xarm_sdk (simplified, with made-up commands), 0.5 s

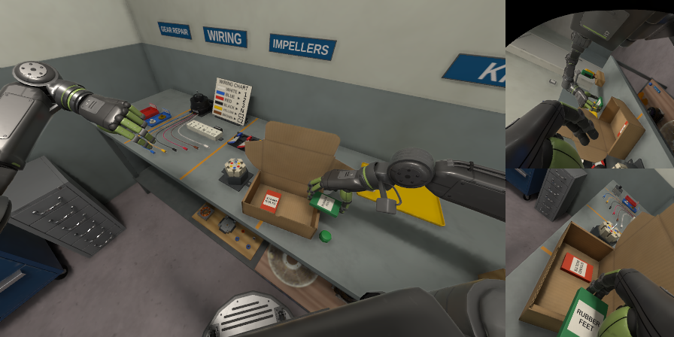R 329 -293 128, -1 -1 -100, 72 69 -1, 78, tips 14 0 125, 24 93 126, 6 93 126, -10 43 56, -22 42 51. L 515 189 292, 9 -51 -85, 67 66 -33, 32, tips 15 -24 125, 24 -70 125, 7 -70 125, -10 -40 66, -22 -39 60. Base. Head -12 46. Camera 100 -18 567, 68 -14 -72, -21 -98 0
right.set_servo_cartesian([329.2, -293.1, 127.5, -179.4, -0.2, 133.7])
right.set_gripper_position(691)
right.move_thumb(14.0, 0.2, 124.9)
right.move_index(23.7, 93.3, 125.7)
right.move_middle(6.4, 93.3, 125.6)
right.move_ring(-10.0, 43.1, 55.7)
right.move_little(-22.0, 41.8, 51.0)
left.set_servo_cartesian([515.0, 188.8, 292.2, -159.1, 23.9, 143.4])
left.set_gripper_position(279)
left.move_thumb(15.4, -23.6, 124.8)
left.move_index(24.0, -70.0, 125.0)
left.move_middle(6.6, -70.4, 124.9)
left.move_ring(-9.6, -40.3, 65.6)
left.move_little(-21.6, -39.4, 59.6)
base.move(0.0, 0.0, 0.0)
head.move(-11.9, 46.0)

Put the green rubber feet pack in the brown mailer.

right.set_servo_cartesian([384.9, -232.5, 74.2, -179.6, -0.2, 144.8])
right.set_gripper_position(559)
right.move_thumb(13.9, 11.2, 125.8)
right.move_index(22.9, 89.0, 126.7)
right.move_middle(6.4, 87.2, 125.5)
right.move_ring(-10.2, 43.3, 55.6)
right.move_little(-21.6, 41.8, 50.9)
left.set_servo_cartesian([515.4, 189.6, 292.3, -159.0, 24.0, 143.4])
left.set_gripper_position(277)
left.move_thumb(15.5, -23.7, 124.8)
left.move_index(24.1, -69.9, 125.1)
left.move_middle(6.6, -70.2, 124.8)
left.move_little(-21.5, -39.4, 59.7)
base.move(0.0, 0.1, 0.0)
